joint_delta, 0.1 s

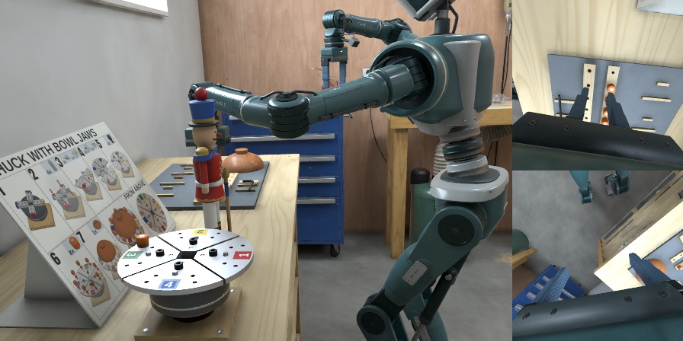R joints 116 33 -90 103 -65 99 -108, 402 -108 283, 0 0 -100, 0 100 0, 110. L joints 68 61 -60 78 77 -98 -53, 500 441 96, -1 0 -100, 92 39 -1, 33. Torso joints 405. Base. Camera -305 1281 403, 59 -76 -26, -80 -60 -6

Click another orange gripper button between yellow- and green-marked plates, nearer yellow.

R500500500500500500500500 L507446494405467523515500
